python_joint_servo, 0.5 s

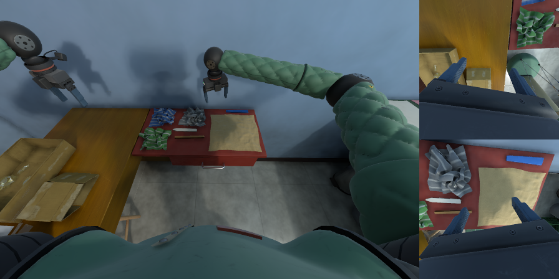R joints 81 30 -83 101 75 -96 54, 785 -34 971, 11 -8 -99, 27 -96 11, 96. L joints 104 84 -98 115 94 -95 14, 615 560 1078, -1 0 -100, -29 -96 0, 96. Torso joints 679. Base. Head 0 52. Camera 138 4 1431, 61 0 -79, 0 -100 0
right.servo_j([1.412, 0.518, -1.453, 1.765, 1.302, -1.672, 0.946])
right.gripper.move(0.096)
left.servo_j([1.821, 1.471, -1.710, 2.005, 1.632, -1.661, 0.239])
left.gripper.move(0.096)
torso.move(0.679)
base.move(0.000, 0.000, 0.000)
head.move(-0.001, 0.900)

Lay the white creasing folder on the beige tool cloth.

right.servo_j([1.427, 0.578, -1.523, 1.835, 1.169, -1.623, 0.701])
right.gripper.move(0.084)
left.servo_j([1.791, 1.357, -1.763, 2.080, 1.616, -1.561, 0.141])
left.gripper.move(0.084)
head.move(0.001, 0.899)
